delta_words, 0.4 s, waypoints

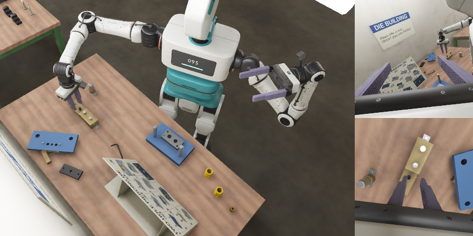R -429 1186 814, 0 100 0, -47 0 -88, 35. L 328 793 659, -97 15 -21, -17 22 96, 128. Base. Camera 1283, 6 84 54, 100 -7 0

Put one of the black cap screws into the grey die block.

R left 2 down 53 away 19 cw 2 L right 0 B500500500
